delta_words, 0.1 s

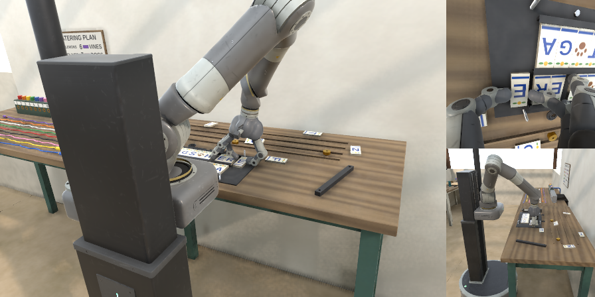R 33 507 1107, -18 98 9, -86 -20 46, 29, tips 0 -28 158, 30 100 174, 0 24 161, -30 99 175. Base. Camera 1382, -2 38 92, 100 6 0

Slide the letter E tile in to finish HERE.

R right 0 open 11t500496500i500512492m500507500r500513492 B500500500
